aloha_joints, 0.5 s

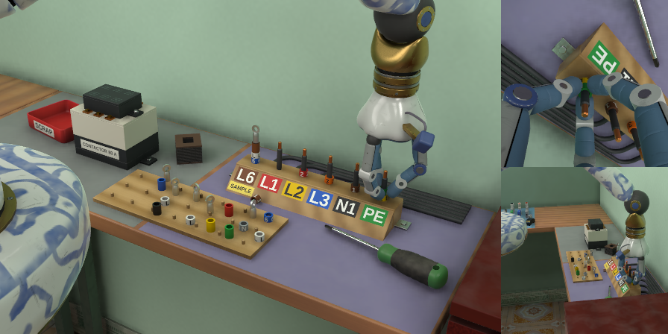R joints 23 61 6 72 -7 47 -128, 599 -195 768, 0 -1 -100, -39 92 0, 7, tips 0 -11 145, 11 5 145, -10 6 145. Torso joints 519. Base. Camera -151 -544 1243, 69 54 -48, 62 -78 1
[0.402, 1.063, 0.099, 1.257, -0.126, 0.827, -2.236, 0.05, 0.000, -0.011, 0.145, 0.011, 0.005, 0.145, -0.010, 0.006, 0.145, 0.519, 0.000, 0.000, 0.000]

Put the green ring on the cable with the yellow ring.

[0.403, 1.053, 0.102, 1.263, -0.125, 0.834, -2.236, 0.09, 0.000, -0.014, 0.146, 0.013, 0.007, 0.145, -0.012, 0.007, 0.146, 0.519, 0.000, 0.000, 0.000]
